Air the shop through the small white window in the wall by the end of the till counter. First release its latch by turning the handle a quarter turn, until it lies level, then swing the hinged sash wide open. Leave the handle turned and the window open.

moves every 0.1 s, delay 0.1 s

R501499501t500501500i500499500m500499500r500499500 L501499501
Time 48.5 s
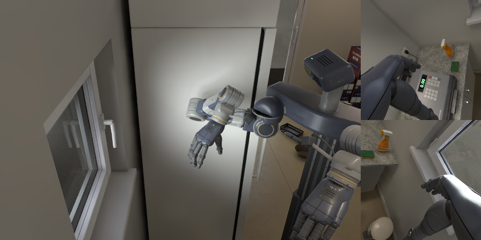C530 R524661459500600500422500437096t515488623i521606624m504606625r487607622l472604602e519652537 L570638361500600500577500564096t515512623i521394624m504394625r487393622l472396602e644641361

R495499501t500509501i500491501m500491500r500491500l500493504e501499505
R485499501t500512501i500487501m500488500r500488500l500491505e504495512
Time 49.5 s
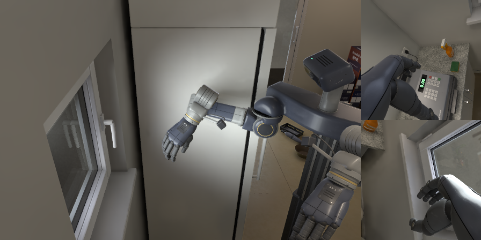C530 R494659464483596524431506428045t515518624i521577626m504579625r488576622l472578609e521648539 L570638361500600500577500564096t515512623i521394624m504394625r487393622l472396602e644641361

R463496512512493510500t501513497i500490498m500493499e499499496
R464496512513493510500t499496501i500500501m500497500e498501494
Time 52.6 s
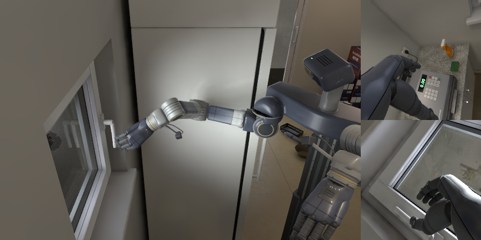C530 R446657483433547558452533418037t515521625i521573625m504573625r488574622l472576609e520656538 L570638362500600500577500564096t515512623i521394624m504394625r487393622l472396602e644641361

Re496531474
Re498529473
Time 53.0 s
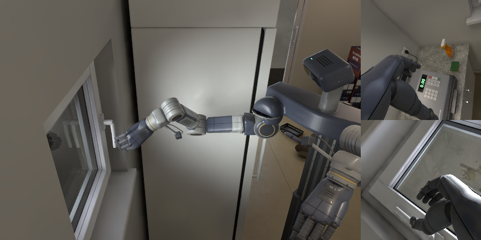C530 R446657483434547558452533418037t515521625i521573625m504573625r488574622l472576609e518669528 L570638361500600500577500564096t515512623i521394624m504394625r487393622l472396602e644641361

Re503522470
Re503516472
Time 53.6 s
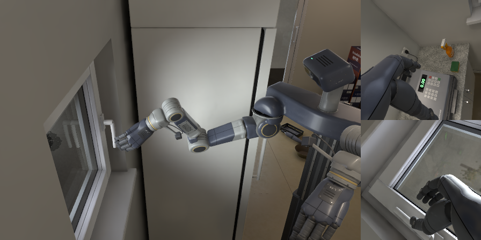C530 R446657483434547558452533419037t515521625i521573625m504573625r488574622l472576609e519679515 L570638361500600500577500564096t515512623i521394624m504394625r487393622l472396602e644641361

R501509511498497506500
R494514517497494509500
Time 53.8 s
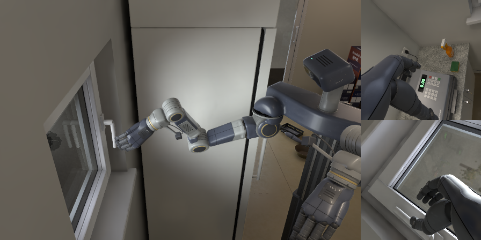C530 R446657484433546557452532418037t515521625i521573625m504573625r488574622l472576609e519680516 L570638361500600500577500564096t515512623i521394624m504394625r487393622l472396602e644641361

R486517521496493511500
R480517522496493511500
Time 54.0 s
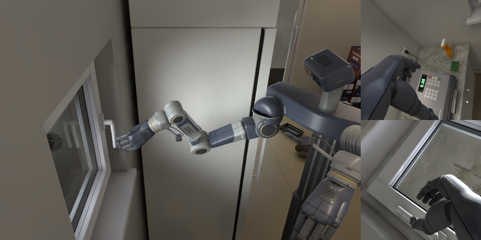C530 R445660487427543554454527416037t515521625i521573625m504573625r488574622l472576609e522687520 L570638361500600500577500564096t515512623i521394624m504394625r487393622l472396602e644641361

R476515519497493510500t500505500i500496500m500496500r500495500l500496500
R477511515498495507500t500506500i500495500l500495500
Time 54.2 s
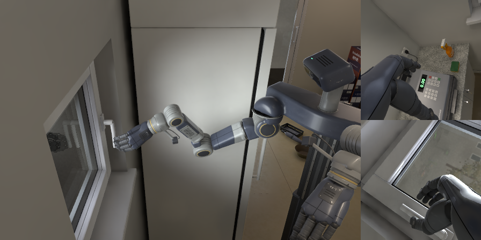C530 R440664492421538548456521413037t515521625i521573625m504573625r488574622l472576609e526693525 L570638361500600500577500564096t515512623i521394624m504394625r487393622l472396602e644641361

R482508511499498504500i500495500m500496500r500495500l500495500
R488505507499499502500t500505500i500495500m500496500r500495500l500495500
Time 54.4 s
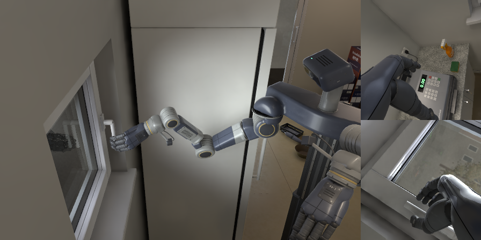C530 R434667495417535545459517411030t515525625i521570625m504570625r488570622l472572609e528697527 L570638362500600500577500564096t515512623i521394624m504394625r487393622l472396602e644641361

R493503505t500504500i500495500m500496500r500495500l500495500
Rt500504500i500495500m500496500r500495500l500495500
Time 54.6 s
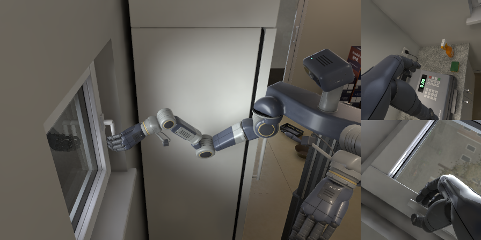C530 R431668497417534544459516410025t515527625i521567625m504568625r488567622l472569609e529697528 L570638361500600500577500564096t515512623i521394624m504394625r487393622l472396602e644641361

R501499501t500504500i500495500m500496500r500494500l500495500
Rt500505500i500495500m500496500r500495500l500495500
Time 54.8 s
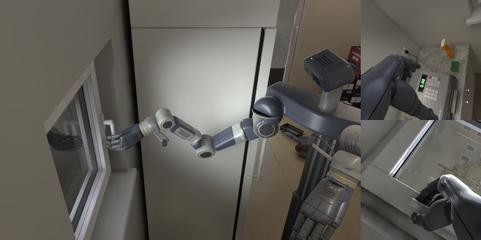C530 R430669497417534544459515410020t515530625i521564626m504565625r488564622l472566609e529697528 L570638361500600500577500564096t515512623i521394624m504394625r487393622l472396602e644641361

Rt500505500i500499500m500496500r500494500l500495500
Rt500505500m500496501r500494500l500495500
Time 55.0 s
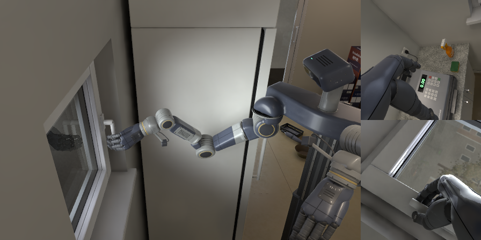C530 R430669497416534544459515410015t515533625i521562626m504563625r488560622l472563609e529697528 L570638361500600500577500564096t515512623i521394624m504394625r487393622l472396602e644641361

R502499499498500500500t500501499m500496500r500494500l500495500 Lt500492501i500508501m500508500r500509500l500506503
R504499496494500500500m500495500r500494500l501495500 Lt500489501i500512501m500512500r500512500l500509505
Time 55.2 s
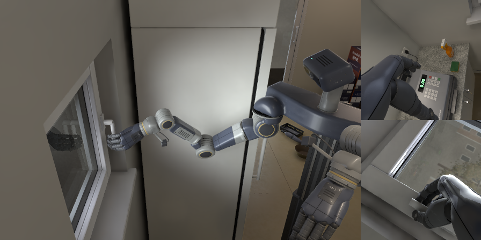C530 R430669497416534544459516410012t515535625i521562626m504560625r488556622l472560609e529697528 L570638361500600500577500564096t515512623i521394624m504394625r487393622l472396602e644641361

R504498491489500500500t500499500m500494500l501495500 Lt500488501i500513500m500512500r500512500
R503497487484500500500m500495500 Lt500488500i500511500m500512500r500512500l501506503
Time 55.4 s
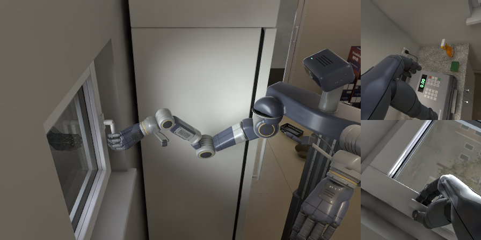C530 R430669497417535542459512410011t515533624i521562626m504557625r487553622l472556609e529698528 L570638362500600500577500564087t515505624i521403626m504401625r487401622l472401605e644641361

R503495483482499500500t500504499i500498499m500500499r500501500l500499500 Lt500488500i500512500m500512500r500512500l501509503
R503494481482499500500t502522493i500490497m500498498l500501500 Lt500488500i500513500m500512500r500512500l501511502
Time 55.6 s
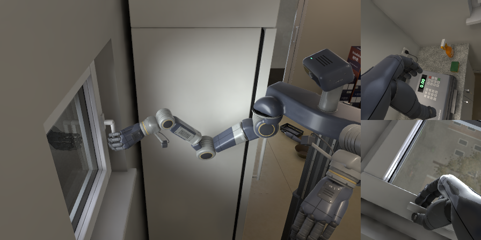C530 R430668495417540539459501409015t514528626i521562626m504554626r488551622l473554609e529699526 L570638362500600500577500564073t515498625i521410625m504409625r488408622l472405607e644641361

R503493479481499501500t505541484i499483494m500494496 Lt500488500i500512500m500512500r500512500l500513501
R504492475481499501500t508553475i499481491m501490495 Lt500490500i500505500m500510500r500506500
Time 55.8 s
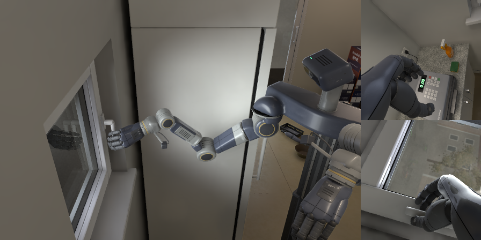C530 R430668494417545533458489410019t513522626i521558625m504554624r488552622l473554609e530700525 L570638363500600500577500564057t515490624i521419625m504417625r488417622l473413610e644641361

R504490473481499501500t507547476i499487493 Lt500498500i500504500m500505500r500505500l499503499
R505488473481498501500t507545477 Lt500498500m500503500r500503500l500503500
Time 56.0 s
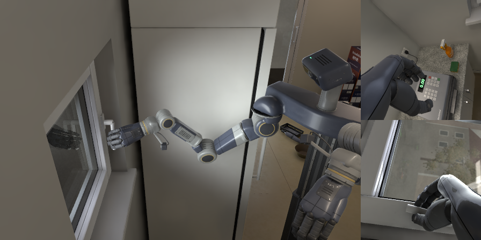C530 R430667491417549527458476412008t514529625i521553623m504551623r487552622l473554609e530701523 L570638363500600500577500564043t515483625i521425625m504424625r488423622l473421610e644642361

R505486475481498501500t506544478 Lt500498500r500503500l500503500
R505485478481499501500i500485493 Lt501485497i500508499m500504499
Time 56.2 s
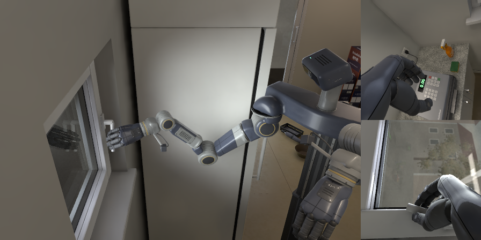C530 R430666487417552519459464416008t514530625i520553623m505551623r487552622l473554609e531702520 L570638362500600500577500564041t515482625i521426625m504426625r488425622l472422609e644642361

R505484480481499501500 Lt500497500i500502500m500501500
R505483482481499501500 Lt500502500i500499500m500499500
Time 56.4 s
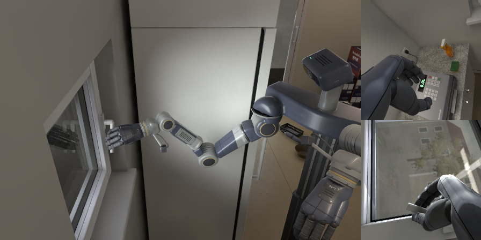C530 R430664484416554512459452422008t515529625i522553623m505551623r487552622l473554609e531703518 L570638362500600500577500564034t515478624i521428625m504428625r488426622l472424609e644642361

R505482481482499501500
R506480481482499501500 Li500498500
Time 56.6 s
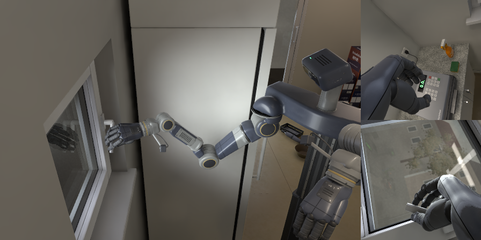C530 R430662482416555504459442430008t516529625i527552623m505550623r487552622l473554609e532704516 L570638362500600500577500564033t515477624i521429625m504428625r488426622l472424609e644642361

R506478482481499502500
R506477484481499502500
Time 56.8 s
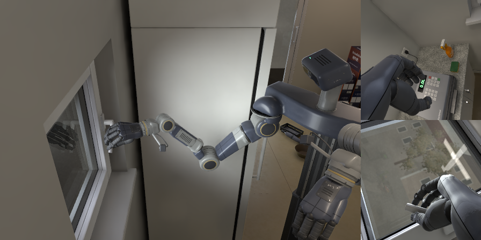C530 R429660480416555497458433438008t516529625i527552623m505550623r487552622l473554609e532705514 L570638362500600500577500564037t515479624i521428625m504427625r488426622l472424609e644642361

R506477486481499502500
R506476488481499502500
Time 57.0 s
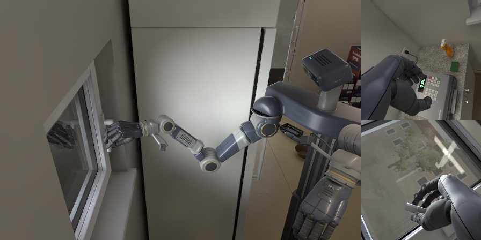C530 R429657477416553489459425449008t516529625i527552623m505550623r487552622l473554609e533705511 L570638362500600500577500564037t515479624i521427625m504427625r488426622l472424609e644642361

R506476489481499502500
R506475491481499502500
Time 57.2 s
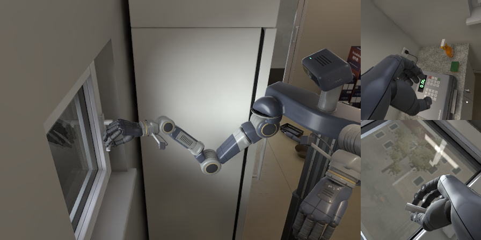C530 R429654476416551482459418460008t516529625i527552623m505550623r487552622l473554609e534706509 L570638362500600500577500564037t515479624i521427625m504427625r488426622l472424609e644642361

R507474493482499502500
R507473494481499502500
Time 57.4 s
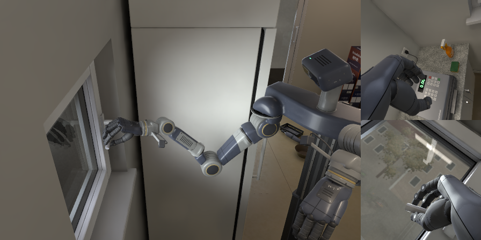C530 R429651475416548475459413472008t516529625i527552623m505550623r487552622l473554609e534706506 L570638362500600500577500564037t515479624i521427625m504427625r488426622l472424609e644642361

R507473496481499502500i493485493m499494497
R507473498481499502500
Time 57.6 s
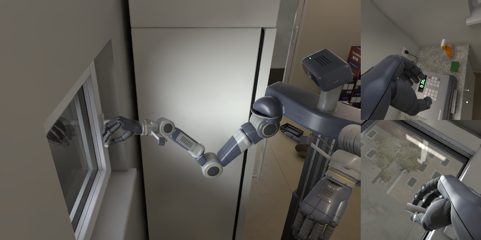C530 R429648474416544468459410484008t516529625i527552623m505550623r487552622l473554609e535706504 L570638362500600500577500564037t515479624i521427625m504427625r488426622l472424609e644642361

R510476499486501502500
R514484500495503502500
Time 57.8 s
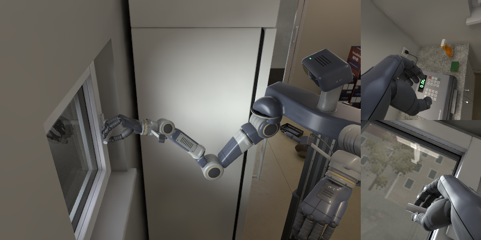C530 R429645473416539462460409496008t514529625i520553623m504550624r487552622l473554609e535706501 L570638362500600500577500564037t515479624i521427625m504427625r488426622l472424609e644641361

R522489498502504502500t508544478i501485492m501493495
R530492496505506501500
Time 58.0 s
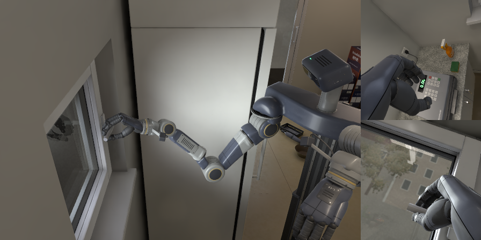C530 R431643472415537462460408501008t513529625i518553623m503551624r487552622l473554609e536706498 L570638361500600500577500564037t515479624i521427625m504427625r488426622l472424609e644641361

R539495493506509501500
R547497489507512500500
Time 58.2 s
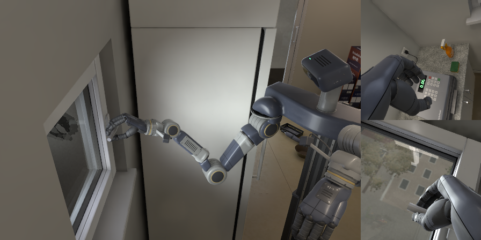C530 R435643472413538467460408499008t514530625i517554623m503551623r487552622l473554609e539708495 L569638362500600500577500564037t515479624i521427625m504427625r488426622l472424609e644641361

R551499486506514499500t506543479i503484493m502492496
R551499483504514499500
